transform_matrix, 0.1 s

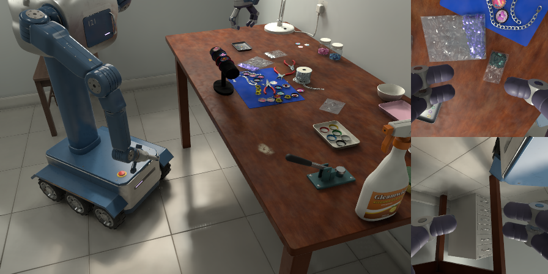R 379 -48 405, -10 76 -64, -99 -15 -2, 46, tips 0 -32 130, 12 31 131, -12 31 130. L 659 359 927, 8 -4 -100, -42 -91 0, 50, tips 0 34 131, 12 -33 132, -12 -33 132. Camera 1230 -1018 1411, -40 71 -58, 88 48 -2
right matrix: 0.111 -0.989 -0.100 0.379 -0.634 -0.148 0.759 -0.048 -0.765 -0.021 -0.644 0.405; gripper: 0.046; thumb: 0.000 -0.032 0.130; index: 0.012 0.031 0.131; middle: -0.012 0.031 0.130
left matrix: 0.902 -0.424 0.085 0.659 -0.422 -0.906 -0.042 0.359 0.094 0.002 -0.996 0.927; gripper: 0.050; thumb: 0.000 0.034 0.131; index: 0.012 -0.033 0.132; middle: -0.012 -0.033 0.132

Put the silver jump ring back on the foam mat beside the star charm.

done
